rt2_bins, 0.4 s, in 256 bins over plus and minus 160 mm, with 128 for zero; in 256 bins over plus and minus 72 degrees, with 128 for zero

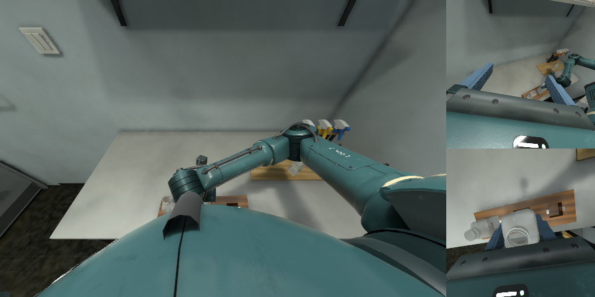R 318 20 172, 31 -5 -95, -17 -99 0, 58. L 343 399 619, 65 -63 -42, -70 -71 -2, 110. Base. Head -11 50. Camera 105 -15 655, 64 -13 -76, -19 -98 0

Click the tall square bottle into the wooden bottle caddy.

0 128 129 126 128 128 129 145 128 128 128 128 128 128 0 128 128 128 128 128
